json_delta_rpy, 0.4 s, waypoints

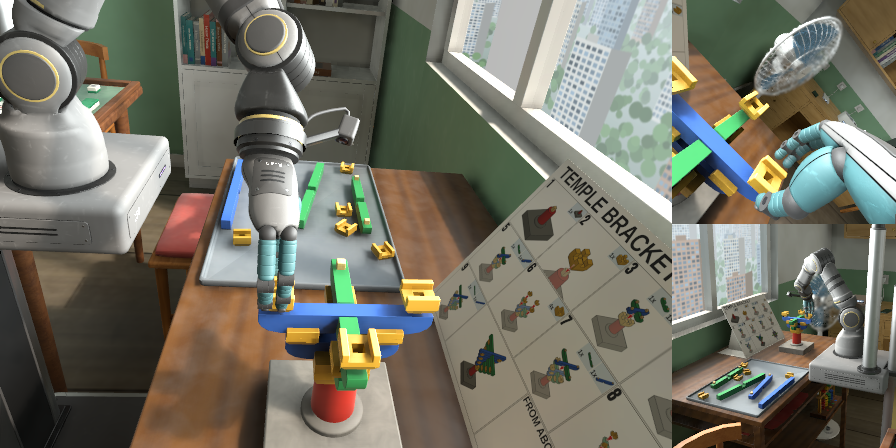R 393 -331 217, -2 -7 -100, 0 -100 7, 40, tips 13 13 105, 20 65 106, 5 65 106. Base. Camera 398 -684 493, 11 85 -51, 99 -7 10

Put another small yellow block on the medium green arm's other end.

{"arm": {"position": {"x": 34.5, "y": 65.5, "z": 13.3}, "rotation": {"roll": -0.1, "pitch": -0.1, "yaw": 15.3}, "grip": 0.50, "thumb": {"thumb_x": 0.0, "thumb_y": 0.1, "thumb_z": 0.0}, "index": {"index_x": 0.0, "index_y": 1.0, "index_z": 0.0}, "middle": {"middle_x": 0.0, "middle_y": 0.5, "middle_z": 0.0}}}
